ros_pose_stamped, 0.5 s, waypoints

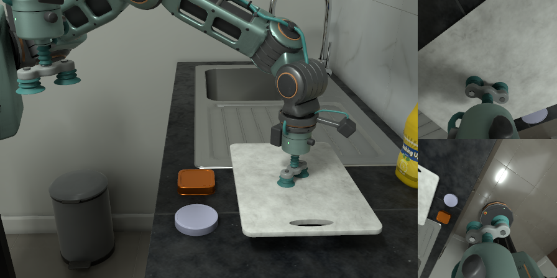R 534 24 1164, 0 0 -100, 0 -100 0, 40. L 654 412 916, 1 0 -100, 0 -100 0, 0. Camera 1021 -206 1325, -62 66 -42, 73 69 0
right_pose: {position: {x: 0.5344, y: 0.0242, z: 1.1635}, orientation: {x: -1.000, y: 0.000, z: 0.001, w: 0.000}}
right_gripper: {position: 0.0400}
left_pose: {position: {x: 0.6544, y: 0.4117, z: 0.9158}, orientation: {x: -1.000, y: 0.002, z: -0.005, w: 0.002}}
left_gripper: {position: 0.0000}

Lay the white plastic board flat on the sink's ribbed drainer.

right_pose: {position: {x: 0.5333, y: 0.0242, z: 1.1640}, orientation: {x: -1.000, y: 0.000, z: 0.000, w: 0.000}}
left_pose: {position: {x: 0.5428, y: 0.5613, z: 0.9291}, orientation: {x: -1.000, y: -0.002, z: -0.002, w: 0.004}}
